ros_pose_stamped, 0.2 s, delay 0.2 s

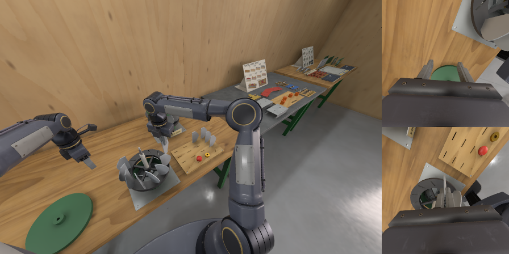R 493 -51 198, 0 -1 -100, -65 -76 0, 2. L 513 285 176, 0 -1 -100, -86 -51 1, 60. Base. Camera 52 -28 672, 70 -26 -66, -35 -94 0
right_pose: {position: {x: 0.4935, y: -0.0512, z: 0.1980}, orientation: {x: 0.937, y: -0.349, z: 0.002, w: 0.003}}
right_gripper: {position: 0.0021}
left_pose: {position: {x: 0.5130, y: 0.2846, z: 0.1763}, orientation: {x: 0.868, y: -0.496, z: 0.001, w: 0.005}}
left_gripper: {position: 0.0601}
base: {forward: 0.0000, left: 0.0000, turn_left: 0.000}

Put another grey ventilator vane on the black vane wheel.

right_pose: {position: {x: 0.4760, y: -0.0344, z: 0.1954}, orientation: {x: 0.938, y: -0.347, z: 0.001, w: 0.001}}
right_gripper: {position: 0.0001}
left_pose: {position: {x: 0.5130, y: 0.2846, z: 0.1764}, orientation: {x: 0.868, y: -0.496, z: 0.001, w: 0.004}}
base: {forward: 0.0000, left: -0.0001, turn_left: 0.000}
